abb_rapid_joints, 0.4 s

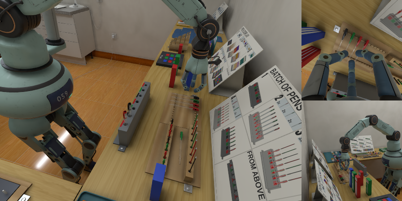R joints -14 50 69 1 51 107, 607 163 884, 4 6 -100, -7 -100 -6, 23, tips 0 -19 147, 17 10 147, -17 10 147. Torso joints 287. Base. Camera 548 -459 1270, -15 77 -62, 97 24 6
MoveAbsJ [-13.6,49.8,69.2,1.3,51.1,106.9], vmax, fine, tool0;
g_MoveTo 22.8;
Set_thumb [0.0,-18.7,146.5];
Set_index [17.2,9.8,147.0];
Set_middle [-17.1,9.6,147.1];
Set_torso [286.8];
Set_base [0.0,0.0,0.0];

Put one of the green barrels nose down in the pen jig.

MoveAbsJ [-15.4,57.4,59.2,-2.3,56.4,107.2], vmax, fine, tool0;
g_MoveTo 22.6;
Set_thumb [0.0,-19.5,146.5];
Set_index [17.0,9.6,147.2];
Set_middle [-17.8,10.0,147.4];
